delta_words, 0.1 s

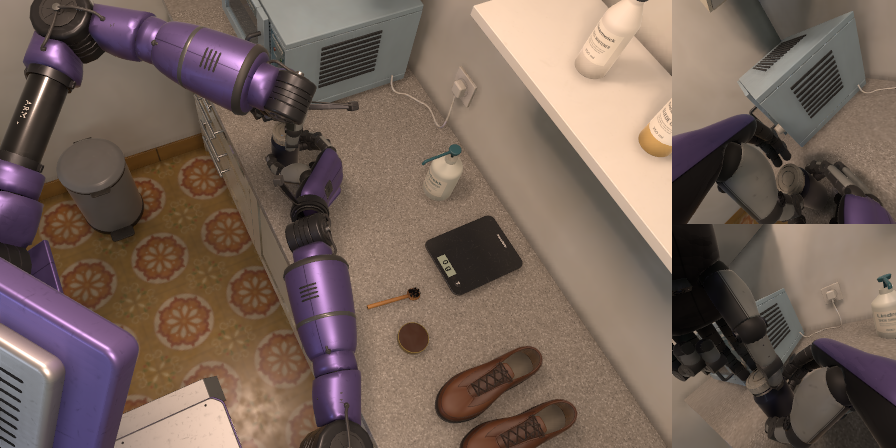R -21 1257 868, -56 47 68, 78 0 63, 65, tips 26 33 218, 42 125 219, 11 124 219, -17 75 98, -39 73 89. L -29 1167 875, 0 100 0, 26 0 -97, 74, tips 27 -32 217, 41 -132 219, 11 -132 219, -17 -70 116, -38 -69 105. Camera 1344, 8 88 46, 100 -8 0

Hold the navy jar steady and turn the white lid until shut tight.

R down 1 tipaway 0 close 15t502539491i498479495m499482494r500500499l501499500 L right 0 close 10t499495500i500505500m500505500r500500500l500500500
